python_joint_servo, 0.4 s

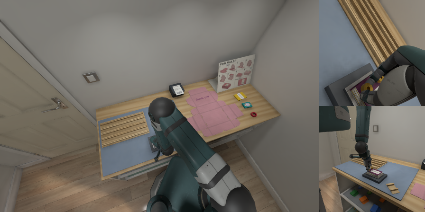R joints -62 73 123 -53 -6, 229 349 71, 6 -3 -100, 39 92 0, 0, tips 14 36 123, 16 59 125, 6 44 68. Torso joints 905. Base. Head 26 57. Camera 2 204 1023, 48 24 -84, 44 -90 0
arm.servo_j([-1.089, 1.277, 2.142, -0.926, -0.104])
arm.gripper.move(0.000)
arm.move_thumb(0.014, 0.036, 0.123)
arm.move_index(0.016, 0.059, 0.125)
arm.move_middle(0.006, 0.044, 0.068)
torso.move(0.905)
base.move(0.000, 0.000, 0.000)
head.move(0.456, 1.001)

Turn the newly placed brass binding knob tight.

arm.servo_j([-1.053, 1.303, 2.149, -0.974, 0.255])
arm.move_thumb(0.016, 0.043, 0.122)
arm.move_index(0.017, 0.053, 0.123)
arm.move_middle(0.007, 0.044, 0.064)
head.move(0.454, 1.000)
